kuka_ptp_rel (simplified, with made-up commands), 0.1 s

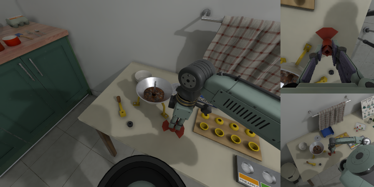R joints 101 103 -72 139 112 -92 -31, 486 -138 113, 0 0 -100, -95 31 0, 24. Torso joints 586. Base. Camera 235 2 555, 68 2 -73, 3 -100 0

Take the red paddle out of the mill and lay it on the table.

PTP_REL {A1 0.06, A2 -0.30, A3 -1.61, A4 0.43, A5 -1.42, A6 0.83, A7 1.45}
GRIP(13.6)
